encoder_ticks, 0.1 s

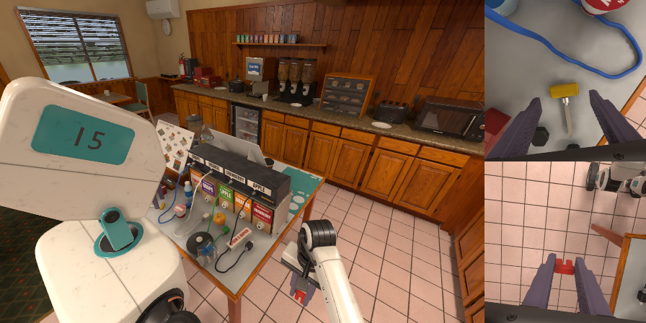R joints 96 78 -73 120 -77 109 -135, 345 -356 277, 0 0 -100, 1 100 0, 29. L joints 91 79 -114 78 -83 67 -53, 411 563 42, 2 -2 -100, -77 -64 0, 74. Torso joints 394. Base. Camera 10 -413 900, 66 54 -52, 63 -77 1
3143,2936,1216,3418,1175,3290,513,29,3089,2942,748,2935,1101,2809,1448,74,394,0,0,2048

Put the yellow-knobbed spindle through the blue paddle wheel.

3143,2937,1217,3418,1176,3290,513,0,3090,2919,748,2938,1088,2819,1477,74,394,0,0,2048
